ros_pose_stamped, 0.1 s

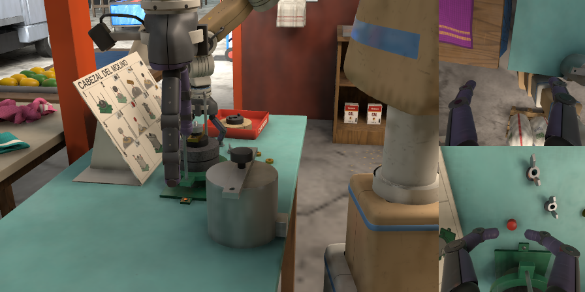R 425 -438 31, 0 0 -100, -98 19 0, 40, tips 0 -29 130, 0 28 130. L 392 338 329, 0 0 -100, 0 -100 0, 126, tips 0 75 146, 0 -74 147. Base. Camera 327 846 522, 4 -93 -36, -100 -3 -3
right_pose: {position: {x: 0.4246, y: -0.4380, z: 0.0309}, orientation: {x: 0.636, y: -0.771, z: -0.002, w: 0.001}}
right_gripper: {position: 0.0403}
right_thumb: {thumb_x: 0.0000, thumb_y: -0.0289, thumb_z: 0.1302}
right_index: {index_x: 0.0000, index_y: 0.0280, index_z: 0.1305}
left_pose: {position: {x: 0.3918, y: 0.3383, z: 0.3288}, orientation: {x: 1.000, y: 0.000, z: 0.000, w: 0.000}}
left_gripper: {position: 0.1261}
left_thumb: {thumb_x: 0.0000, thumb_y: 0.0746, thumb_z: 0.1460}
left_index: {index_x: 0.0000, index_y: -0.0740, index_z: 0.1466}
base: {forward: 0.0000, left: 0.0000, turn_left: 0.000}

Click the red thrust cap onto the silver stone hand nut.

right_pose: {position: {x: 0.4249, y: -0.4385, z: 0.0291}, orientation: {x: 0.636, y: -0.772, z: 0.002, w: 0.001}}
right_gripper: {position: 0.0402}
right_thumb: {thumb_x: 0.0000, thumb_y: -0.0284, thumb_z: 0.1295}
right_index: {index_x: 0.0000, index_y: 0.0283, index_z: 0.1305}
left_pose: {position: {x: 0.3922, y: 0.3382, z: 0.3286}, orientation: {x: 1.000, y: 0.000, z: -0.001, w: 0.000}}
